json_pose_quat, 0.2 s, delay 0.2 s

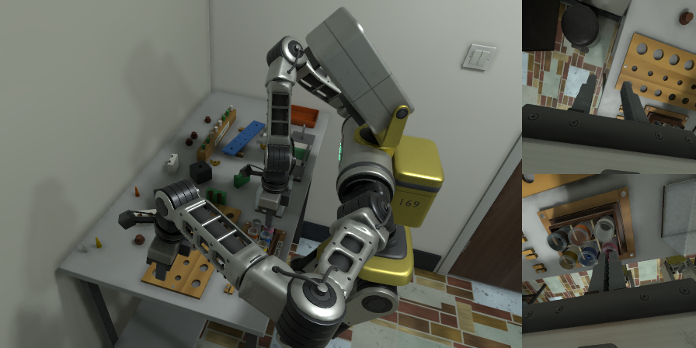R 260 94 88, 1 4 -100, -7 -100 -4, 3. L 438 360 171, 21 0 -98, 0 -100 0, 37. Base. Camera 179 792 833, 13 -76 -64, -97 -22 6
{"right": {"position": [0.260, 0.094, 0.088], "rotation": [0.019, -0.999, 0.034, -0.002], "gripper": 0.003}, "left": {"position": [0.438, 0.360, 0.171], "rotation": [0.001, -0.995, -0.002, -0.104], "gripper": 0.037}, "base": [0.000, 0.000, 0.000]}

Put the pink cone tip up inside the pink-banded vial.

{"right": {"position": [0.260, 0.094, 0.086], "gripper": 0.032}}
